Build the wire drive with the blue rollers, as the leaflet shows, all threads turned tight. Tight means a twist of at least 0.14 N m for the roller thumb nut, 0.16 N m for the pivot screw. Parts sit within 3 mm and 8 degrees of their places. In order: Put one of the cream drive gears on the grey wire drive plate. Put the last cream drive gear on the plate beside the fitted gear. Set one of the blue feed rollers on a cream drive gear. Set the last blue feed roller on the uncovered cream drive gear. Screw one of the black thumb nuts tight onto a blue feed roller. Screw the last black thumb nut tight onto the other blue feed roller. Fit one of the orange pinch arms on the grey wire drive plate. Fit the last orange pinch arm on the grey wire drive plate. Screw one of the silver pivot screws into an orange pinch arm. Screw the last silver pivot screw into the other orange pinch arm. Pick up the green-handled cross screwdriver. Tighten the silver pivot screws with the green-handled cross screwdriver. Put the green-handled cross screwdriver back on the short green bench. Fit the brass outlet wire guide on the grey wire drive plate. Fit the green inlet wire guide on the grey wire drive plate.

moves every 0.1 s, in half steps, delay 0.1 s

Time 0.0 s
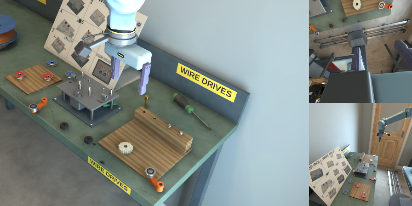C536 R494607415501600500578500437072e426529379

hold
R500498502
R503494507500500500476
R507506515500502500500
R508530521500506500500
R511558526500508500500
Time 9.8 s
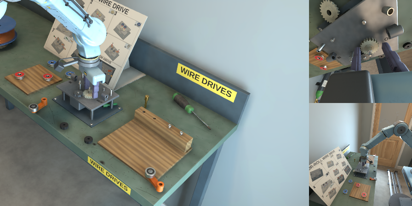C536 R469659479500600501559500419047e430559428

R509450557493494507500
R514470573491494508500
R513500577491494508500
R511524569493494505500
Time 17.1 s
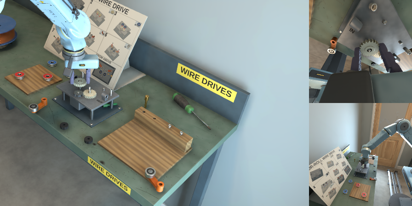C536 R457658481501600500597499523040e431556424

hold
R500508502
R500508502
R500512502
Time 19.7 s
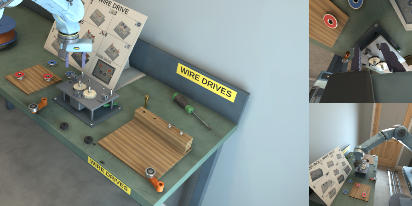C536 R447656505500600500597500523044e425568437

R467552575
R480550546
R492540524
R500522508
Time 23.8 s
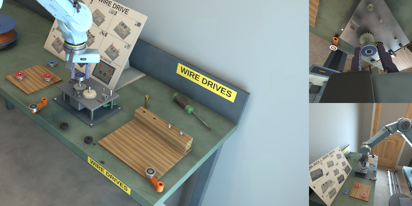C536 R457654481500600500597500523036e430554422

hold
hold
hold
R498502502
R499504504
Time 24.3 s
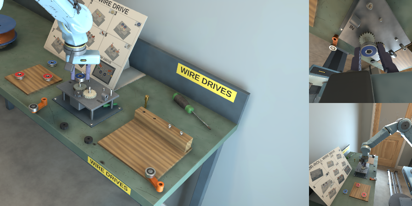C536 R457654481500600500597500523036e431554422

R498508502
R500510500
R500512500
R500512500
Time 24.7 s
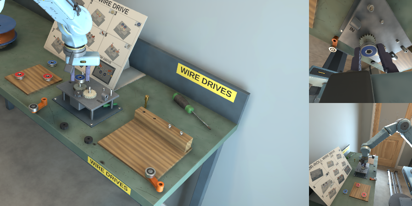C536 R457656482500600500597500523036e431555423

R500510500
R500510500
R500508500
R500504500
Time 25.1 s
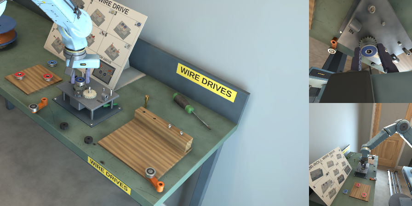C536 R457658482500600500597500523036e431556424

R500504500
hold
R500506500
R500506500
R500508502
R500506502
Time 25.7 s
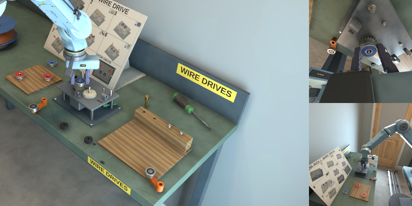C536 R457659482500600500597500523036e432557424

R500506502
R500508502
R500508502
hold
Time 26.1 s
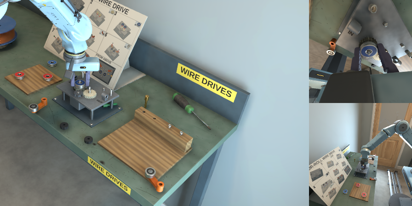C536 R457661482500600500597500523036e432558425

hold
R500502502500500500510
R500502502500500500507
hold
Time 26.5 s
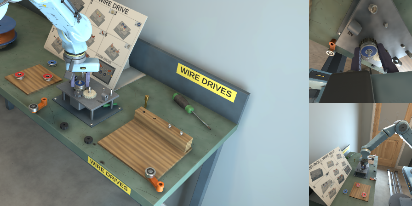C536 R457661482500600500597500523038e432558425

hold
hold
hold
R498486500
R495472505
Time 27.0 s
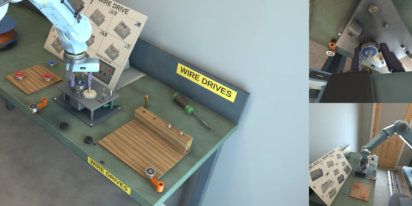C536 R457661482500600500597500523043e432558425

R484466521502496500500
R470474544504494501500
R454486568505490503500
R445498584505488503500
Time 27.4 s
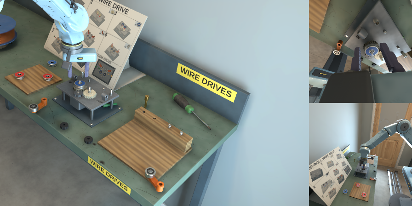C536 R454655487500600501597500525043e430556425

R440508591507488503500
R436514593507488503500
R437520595507486503500
R438524593509488502500
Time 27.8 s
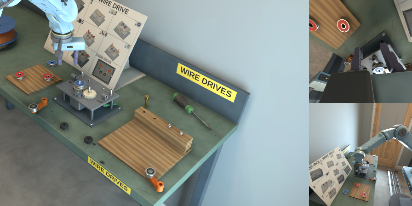C536 R441656506497600505594501534043e425565435

R438528593509488502500
R440530591509488502500
R446534579507488503500
R455532565507490503500
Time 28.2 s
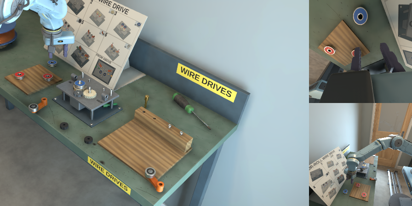C536 R426663528494599511590500544043e419581446

R470530548
R483524530
R492514514502500500500
hold
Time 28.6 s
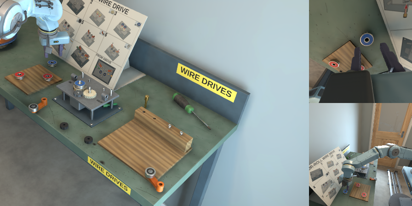C536 R420668537493599513588500547043e414595453

hold
hold
hold
R498516500
R496532501
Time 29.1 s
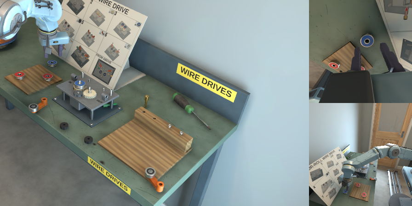C536 R420669538493599513588500547043e414595453

R496536503
R498530502
R498526502
R498522502
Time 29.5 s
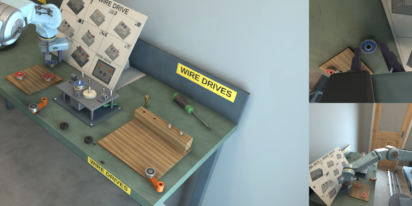C536 R420675538493599513588500547043e414600454

R500512502
R502504502
hold
R502500502
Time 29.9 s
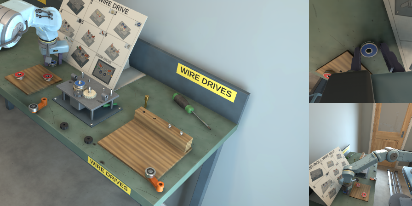C536 R420678538493599513588500547043e413602455

R502500502500500500460
R500500500500500500460
R500500500500500500460
R500500500500500500490
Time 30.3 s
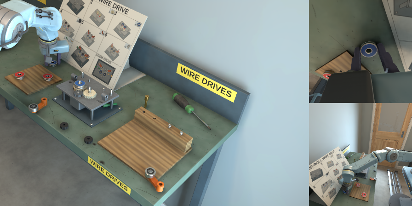C536 R420678538493599513588500547036e413603455

R500500500500500500490
R500500500500500500490
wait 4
R501482496
R506464491
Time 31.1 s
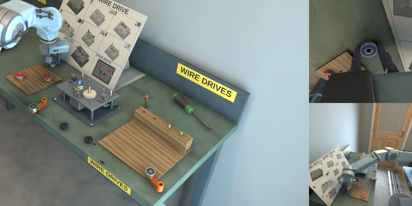C536 R420678539493599513588500547036e413603455

R521450472
R535448451
R551444433
R559446422
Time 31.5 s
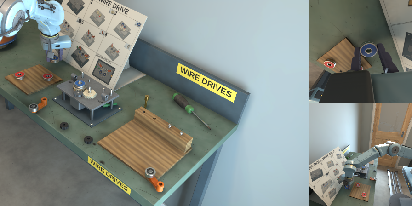C536 R424669532493599513588500547036e417589450

R563452415
R563456413
R565460410
R565464410
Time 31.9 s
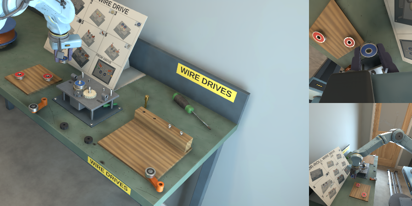C536 R436660517493599514588500547036e427570437

R565468410
R566472410500498500500
R568476408
R568482408
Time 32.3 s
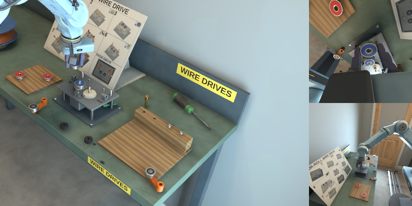C536 R451652495493599514588500547036e435557423

R560492417
R552504429
R535516451
R521522472
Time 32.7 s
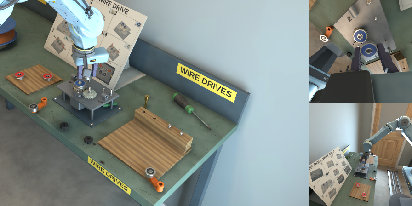C536 R464650477493599513588500547036e442551410

R508518488
hold
hold
hold
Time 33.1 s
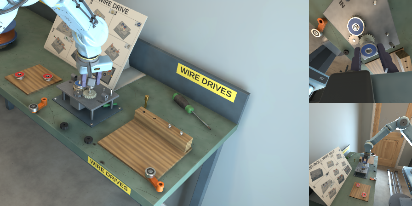C536 R467653473493599513588500548036e444552409

R500500502
R499502504
R497506505498500502500
R496508503
R498510500500500500500
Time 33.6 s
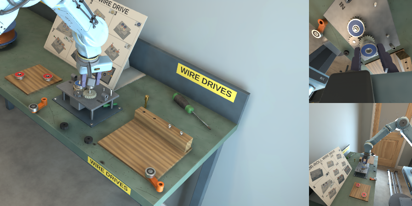C536 R467654473492599513588501548036e444553409

R500512498
R500512500
R500510500
R500506500
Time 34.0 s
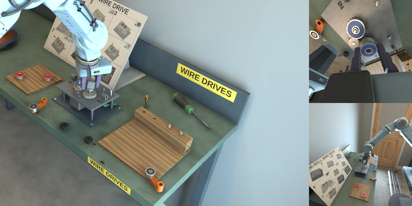C536 R467657473492599513588501548036e445554410

R500504500
R500504500
hold
R500502500
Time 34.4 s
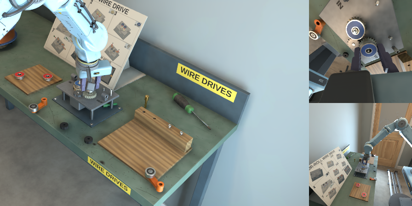C536 R467658473493599513588501547036e445554411

R500504500
R500506500
hold
R500510502
R500514502
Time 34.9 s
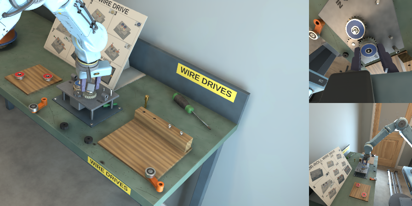C536 R467658473493599513588500547036e445554411

R500512502
R500504502
R500504502
hold
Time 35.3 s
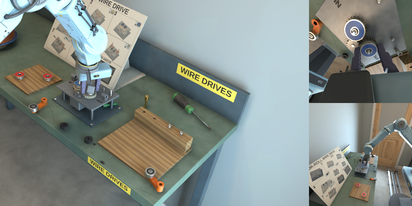C536 R467660473493599513588501547036e446556411

R498500502500500500510
R498500502500500500507
hold
hold
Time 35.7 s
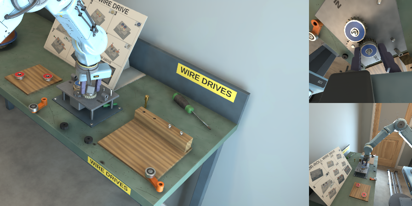C536 R467661473493599512588501547043e446556412

hold
hold
R501484496500498500500
R500468490500492498490
R493460475499472494500
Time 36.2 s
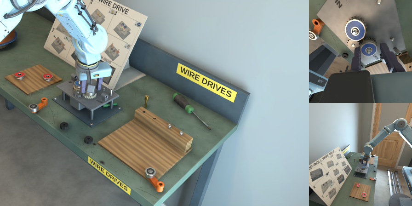C536 R467660473492599512588501548043e446555411

R486466460499452492500
R476482439498434490500
R469502424496422489500
R467522421494418489500
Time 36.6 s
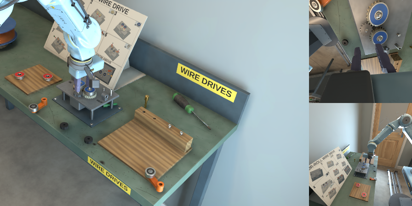C536 R463653462495600508562496579033e443548404

R470538426494418491500
R474548440495424493500
R479552455495436495500
R487548474495456497500
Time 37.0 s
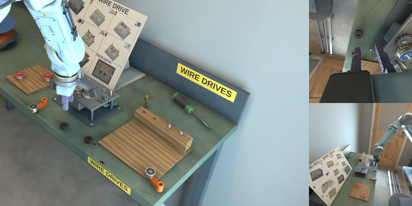C536 R457662448499600502507498600033e444546399

R495536487498474498500
R499520496
hold
R500500500500500500500
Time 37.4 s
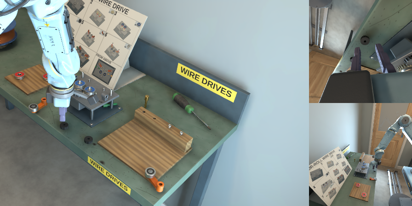C536 R455668445500600500490500599033e447549401

hold
R500502500
R502518500
R502532498502500502500
R502536498
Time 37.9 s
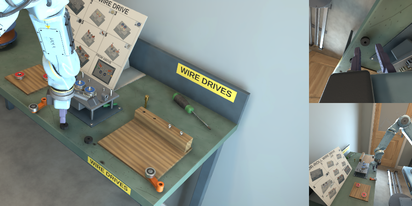C536 R456671445500600501490499599033e447550402

R502534498
R500530500
R500524500
R500512502
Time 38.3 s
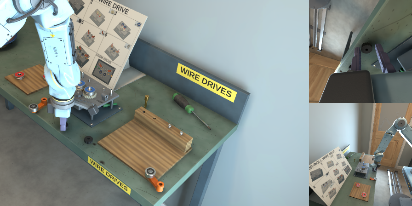C536 R456677445499600501490499599033e450555406

hold
R498500502
R500500502500500500467
hold
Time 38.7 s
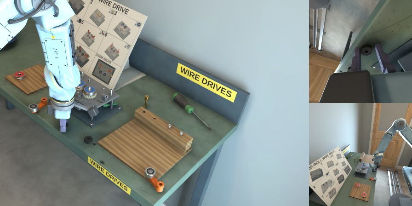C536 R456679445499600501490499599033e450556407

R500500500
hold
hold
hold
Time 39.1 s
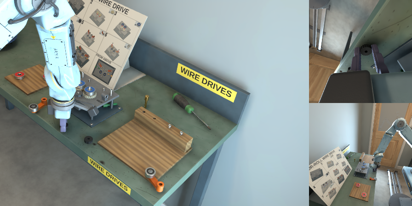C536 R456679445499600501490499599024e450556407

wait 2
R500484500
R503468504
R509452515500496500500
R518440529500494500500
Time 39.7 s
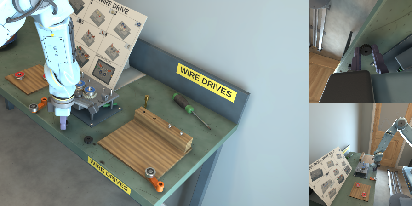C536 R456675445499600501490499599024e449554405

R527434544498492500500
R535432558498490500500e497492494
R542440569500490500500e500504508
R542448571500492498500e505514515
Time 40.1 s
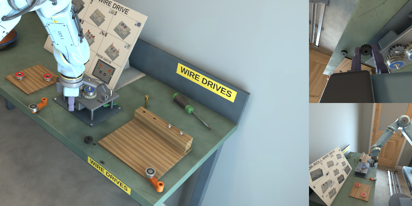C536 R461662454499600501483499599024e449550401

R539462564498492498500e508522521
R533476555500492500500
R524492540
R515506524500498500500
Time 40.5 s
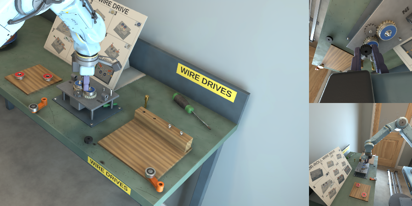C536 R470653468499600500477500597024e450555405

R506508511
hold
hold
hold
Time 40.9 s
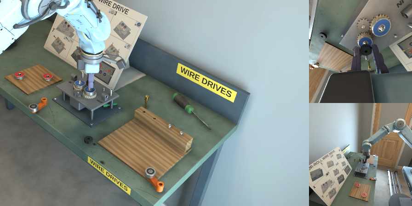C536 R472653472499600500476500597024e452557407

R500502500
R498504500498500502500
R498506500
R500506500
R500504500
